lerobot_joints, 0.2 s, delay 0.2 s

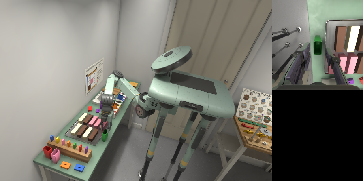R joints 35 104 -69 139 -65 93 -161, 449 182 122, 0 0 -100, 100 -2 0, 38. Torso joints 618. Base. Camera 144 909 947, 16 -83 -53, -95 -27 14
{"j1.pos": 34.5, "j2.pos": 104.2, "j3.pos": -68.7, "j4.pos": 139.4, "j5.pos": -64.9, "j6.pos": 92.5, "j7.pos": -160.5, "grip.pos": 32, "t1.pos": 618.0, "forward.pos": 0.0, "left.pos": 0.0, "turn_left.pos": 0.0}

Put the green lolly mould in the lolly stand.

{"j1.pos": 34.7, "j2.pos": 102.6, "j3.pos": -72.8, "j4.pos": 141.2, "j5.pos": -69.0, "j6.pos": 90.7, "j7.pos": -159.6, "grip.pos": 32, "t1.pos": 617.9, "forward.pos": 0.0, "left.pos": 0.0, "turn_left.pos": 0.0}
